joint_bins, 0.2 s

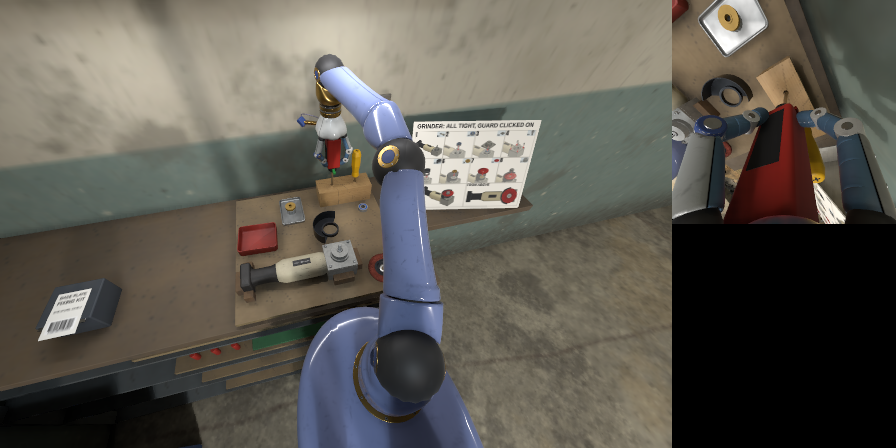R joints -160 -58 -123 43 -46 97 75, 656 -19 195, -4 0 -100, 50 -87 -2, 39, tips 0 -28 145, 19 13 144, -26 16 146. Torso joints 576. Base. Head -14 52. Camera 14 132 694, 60 -15 -78, -25 -97 0

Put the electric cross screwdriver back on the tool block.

129 127 128 131 128 125 129 43 128 128 128 128 128 128 128 128 128 128 128 128 128 128 128
